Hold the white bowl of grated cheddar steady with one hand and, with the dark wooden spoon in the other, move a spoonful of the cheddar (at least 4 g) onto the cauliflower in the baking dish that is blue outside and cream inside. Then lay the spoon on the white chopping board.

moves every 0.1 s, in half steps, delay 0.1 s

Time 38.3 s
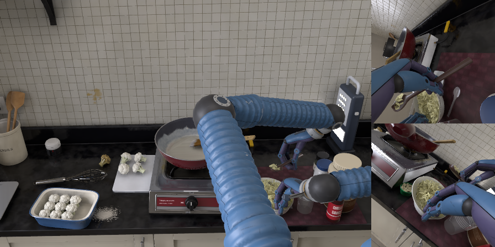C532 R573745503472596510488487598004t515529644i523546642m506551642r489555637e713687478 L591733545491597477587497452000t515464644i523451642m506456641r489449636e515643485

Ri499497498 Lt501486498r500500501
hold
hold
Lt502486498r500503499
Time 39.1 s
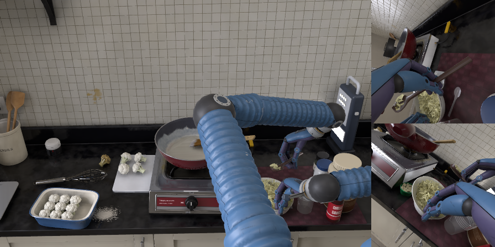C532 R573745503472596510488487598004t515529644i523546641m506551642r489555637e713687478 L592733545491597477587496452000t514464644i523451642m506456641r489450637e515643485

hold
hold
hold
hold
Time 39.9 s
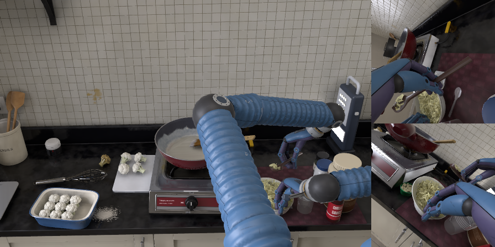C532 R573745503472596510488487598004t515529644i523546641m506551642r489555637e713687478 L591733545491597477587496452000t514464644i523451642m506456641r489450637e515643485

hold
hold
hold
hold
hold
hold
hold
hold
hold
hold
hold
hold
hold
hold
hold
hold
hold
hold
hold
hold
hold
hold
Lt501486498r500502499
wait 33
L501496498503500495500
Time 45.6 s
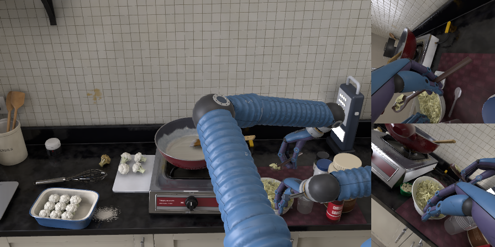C532 R573745503472596510488487598004t515529644i523546641m506551642r489555637e713687478 L591733545491597477587496452000t514464644i523451642m506456641r489450637e515643485

Rt500504500i500501500m500501500r500501500 L503496499504500488500
Rt500498500i501508501m500506500r500504500 L503498499506500480500
Rt500493500i501512501m500508500r500506500 L502500501508500472500t500486498r501502499
Rt500492500i500514501m500509501r500506500 L502502501510498467500e443520488
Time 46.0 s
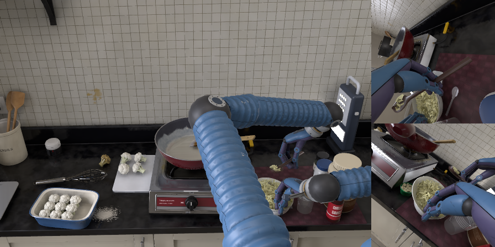C532 R573745503472596510488487598004t515529644i523547641m506551642r489555637e713687478 L592733545496598478587493451000t514464644i523451642m506456641r489450637e511644484

L504500500512498464500
L504500500512498464500
Ri500501500 L504498500512500464500
R499498497503500499500 L502490496515502467500
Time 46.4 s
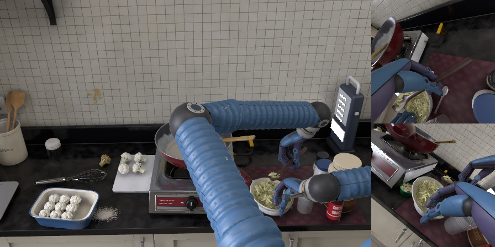C532 R573745503472596510488487598024t515522645i523561642m506561642r489562637e713687478 L595734546523596487583474451000t514464644i523451642m506456641r490450637e498648481

R499500497504500500500 L499482493520502470500
R499502497506500501500 L497472489524504472500e433514472
R499502497508500502500 L496468487526506473500e437506469
R497502496510498503500 L496464487526506473500
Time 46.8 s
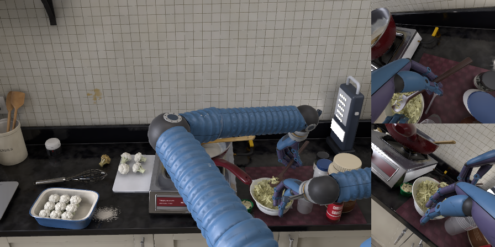C532 R572746503472595512488484598024t515522645i523561642m506561642r489562637e713688478 L596731546544590499575463445000t514464644i523451642m506456641r490450637e483652476

R498508495510498503500 L495470484526506473500
R498500499510500503500 L495462488527506474500
R499504497508500502500m499500500 L496466487527506474500
R499506497506500501500 L496468487526504473500
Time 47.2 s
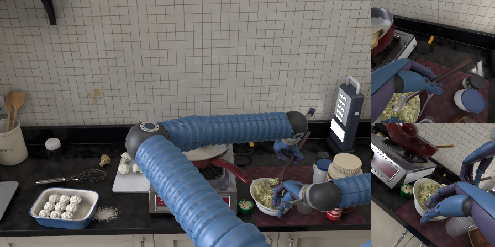C532 R572747503471594518488477597024t515522645i523561642m506561642r489562637e713691478 L596723545560579514565462434000t514464644i523451642m506456641r490450637e470654468

R499504497505500503500 L497466489526504473500
Rm500501499e502510496 L496466491527504474500e456532468
Rr500500501 L497464492526502473500
R503496499 L499464493525502474500
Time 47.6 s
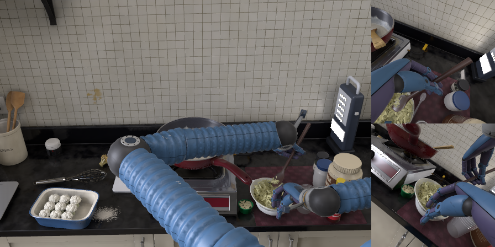C532 R571748503469593522488473596024t515521645i523561642m506561642r489562637e713693477 L595716543574562525555464425000t514464644i523451642m506456641r490450637e459660461

Rr501501501 L498470495522502475500
L498476495517502480500
Rm501500501 L498484495511502488500e487538486
L502490496507500495500e495530493
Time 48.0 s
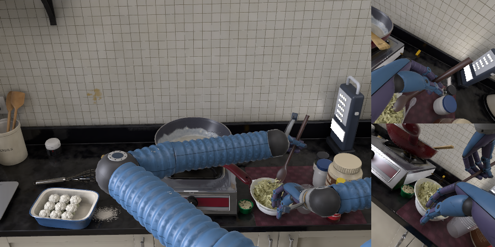C532 R571748503469593522488473596025t515521645i523561642m506562641r490562638e714693477 L595709543584544532548467419000t514464644i523451642m506456641r490450637e452668455

L504494497t502486498
hold
Rr499500500
Rm499500500
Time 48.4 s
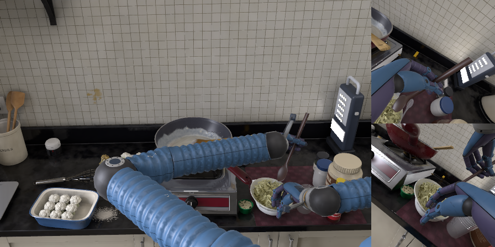C532 R571748503469593522488473596025t515521644i523561642m507561642r490562638e714692477 L595707543585541533547469418000t514464644i523451642m506456641r490450637e451671454

hold
Rr500500499
L505496498
hold
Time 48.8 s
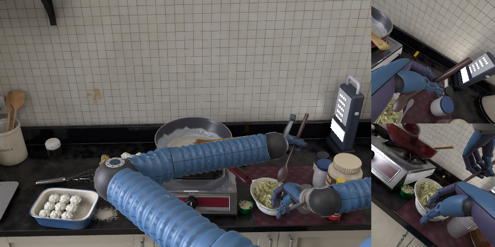C532 R571748503469593522488473596025t515521644i523561642m506561642r489562638e713692477 L595708543585541533547469418000t514464644i523451642m506456641r490450637e451672454

hold
hold
Rt500501500i500498500m500499500r500500501
Rt500505500i500495500m500495500r500496501
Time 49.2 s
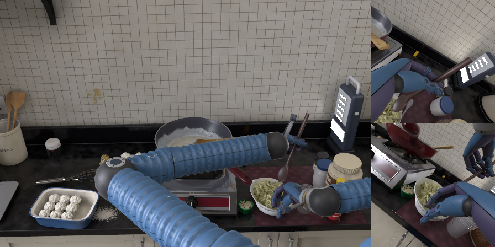C532 R571748503469593522488473596025t515521644i523561642m506561642r489562637e714692477 L595708543585541533547469418000t514464644i523451642m506456641r490450637e451672455

Ri500495500
Rt500505500i500495500m500495500r500495500
Rt500499500i500495500m500495500r500499500
Ri500495500m500495500
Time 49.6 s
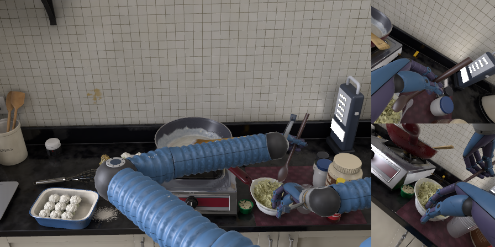C532 R571748503469593522488473596017t515524644i523556642m506557642r489559638e714692477 L595708543585541533547469418000t514464644i523451642m506456641r490450637e451672455

Ri500494500m500494500
Rt500501500i500499499m500499499r500499499
Rt500506500i499497498m500498498r500498499
Rt500509500i499496498m500497498
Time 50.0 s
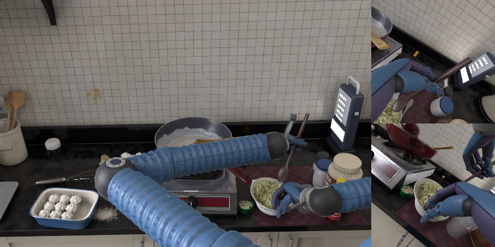C532 R571748504469593522488473596016t515522644i524552643m506554643r489558638e714692477 L595708543585541533547469418000t514464644i523451642m506456641r490450637e451672455

hold
hold
hold
hold
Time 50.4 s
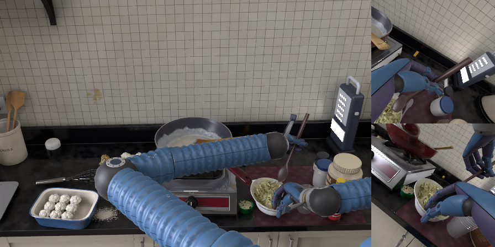C532 R571748503469593522488473596014t514524644i523553643m506555642r489558637e714692477 L595708543585541533547469418000t514464644i523451642m506456641r490450637e451672455

hold
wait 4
R501498498
R501496498498500499500
R503494499496500498500
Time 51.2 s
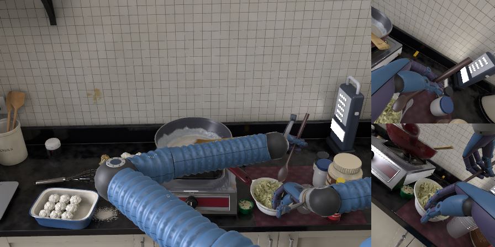C532 R571748503469593522488473596014t514524644i523553643m506555642r489558637e714692477 L595708543585541533547469418000t514464644i523451642m506456641r490450637e451672455

R502492501494500499500t501507500
R502490501494500499500t501506500m500497499
R502488501
R503490499496500498500 Lt502486498r500501500
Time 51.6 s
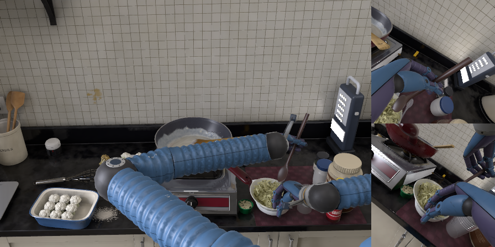C532 R571747504470594519488477596013t515524644i523551642m506554642r489558637e713690477 L595708543585541533547469418000t514464644i523451642m506456641r490450637e451672455

R503492499
R503494499497500501500
hold
hold
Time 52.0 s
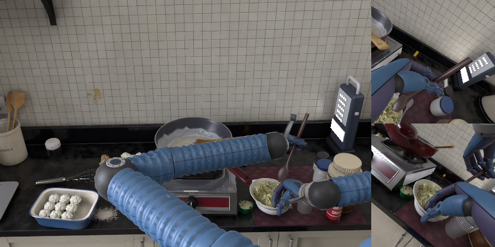C532 R571746504471594517488478597012t515525644i523551642m506554642r489557637e713689478 L595708543585541533547469418000t514464644i523451642m506456641r490450637e451672455

hold
hold
hold
hold
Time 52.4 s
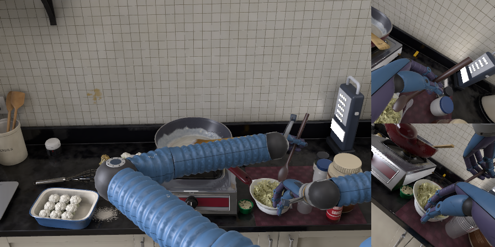C532 R571746504470594517488478597012t515525644i523551642m506554642r489557637e713689478 L595708543585541533547469418000t514464644i523451642m506456641r490450637e451672455

hold
hold
hold
hold
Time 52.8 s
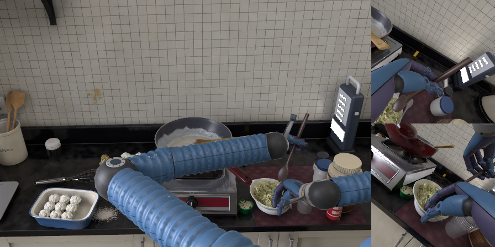C532 R571746504470594517488479597012t515525644i523551642m506554642r489557637e713689478 L595708543585541533547469418000t514464644i523451642m506456641r490450637e451672455

hold
hold
hold
hold
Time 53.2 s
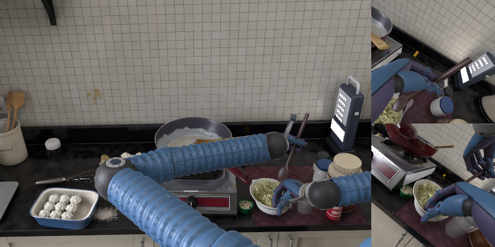C532 R571746504470594517488479597012t515525644i523551642m506554642r489557637e713689478 L595708543585541533547469418000t514464644i523451642m506456641r490450637e451672455

hold
hold
hold
hold
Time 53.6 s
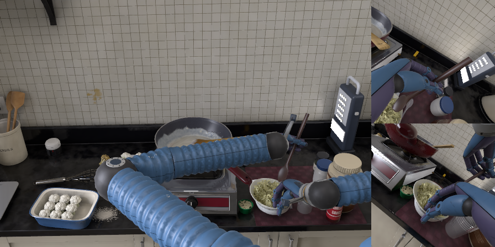C532 R571746504470594517488479597012t515525644i523551642m506554642r489557637e713689478 L595708543585541533547469418000t514464644i523451642m506456641r490450637e451672455

hold
hold
Li498510496r500502499
hold
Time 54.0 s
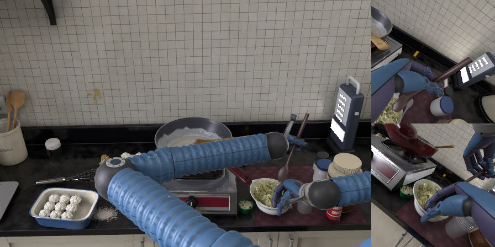C532 R571746504470594517488479597012t515525644i523551642m506554642r489557637e713689478 L595708543585541533547469418000t514464644i523451642m506456641r490450637e451672455

hold
hold
hold
hold
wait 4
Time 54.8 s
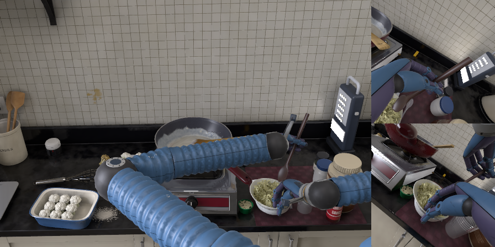C532 R571746504470594517488479597012t515525644i523551642m506554642r489557637e713689478 L595708543585541533547469418000t514464644i523451642m506456641r490450637e451672455

hold
hold
hold
hold
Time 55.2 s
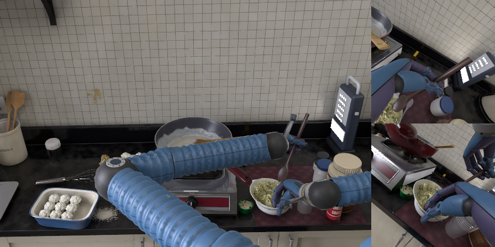C532 R571746504470594517488479597012t515525644i523551642m506554642r489557637e713689478 L595708543585541533547469418000t514464644i523451642m506456641r490450637e451672455

hold
hold
L505504498503496504500
L507512499506492505500e512530511
L507520499506490505500e517542511
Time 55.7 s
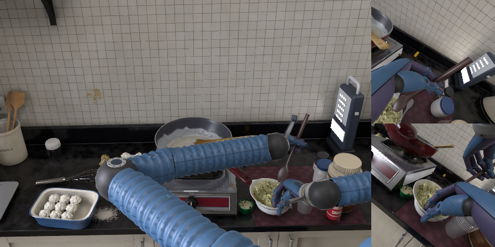C532 R571746504470594517488478597012t515525644i523551642m506554642r489557637e713689478 L596709543584542535549470418000t514464644i523451642m506456641r490450637e452672455

L502526501503490506500e513532509
L500520500e508510506
L499524497498498504500e507512504
L499522497495500506500e504506505
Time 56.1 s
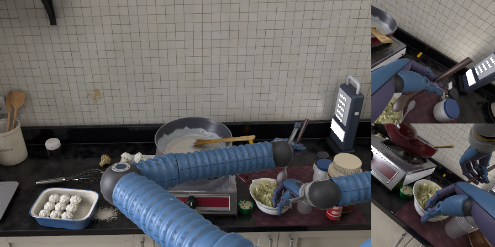C532 R571746504470594517488479597012t515525644i523551642m506553642r489557637e713690478 L595715544580544540554474420000t514464644i523451642m506456641r490450637e454677456

L501514498494500508500e511498508
L502522496494498508500e507498508
L501514498495498506500
L499520497494500508500
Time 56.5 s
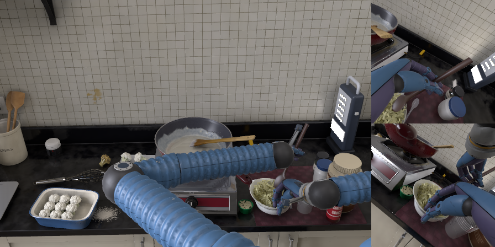C532 R571746504470594517488478597011t515525644i523551642m506553642r489557637e713689478 L595719544578549539556473422000t514464644i523451642m506456641r490450637e455677457

L499518497494500508500
L501518498493500510500
L501518498492498511500
L502516501489498512500
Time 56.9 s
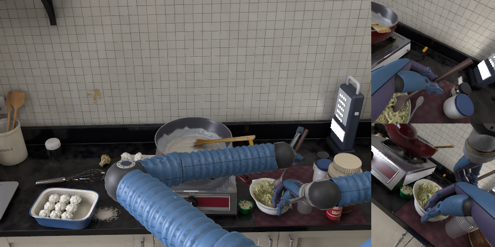C532 R571746504470594517488479597011t515525644i523551642m506553642r489557637e713690478 L594724543575555537558473423000t515464644i523451642m506456641r490451637e456677459

L504516500489500512500e520484517
L503516499488500514500e522482518
L503516499488498514500e526486520
L503518499488498514500e526488520
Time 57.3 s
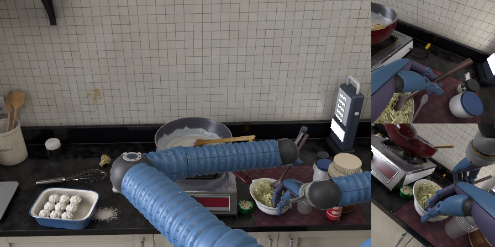C532 R571746504470594517488479597011t515525644i523550642m506553642r489557637e713689478 L594729544569564532561472426000t515464644i523451642m506456641r490451637e460673462

L503518499488500514500
L503516499488500514500
L504516497488498514500
L500516496488498514500
